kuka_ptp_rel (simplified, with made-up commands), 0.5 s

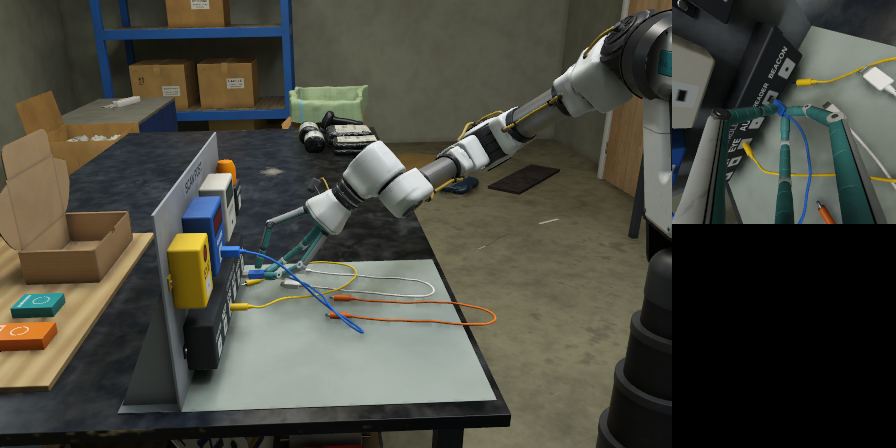R joints 43 45 -67 113 13 -65 -117, 683 -166 60, 72 7 -69, -68 -10 -72, 12, tips 0 -18 199, 8 6 200, -7 6 201. Torso joints 348. Camera 453 831 541, 9 -93 -36, -100 -9 -2

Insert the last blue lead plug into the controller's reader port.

PTP_REL {A1 0.56, A2 -0.71, A3 0.04, A4 -1.44, A5 0.52, A6 0.91, A7 -0.21}
GRIP(0.0)
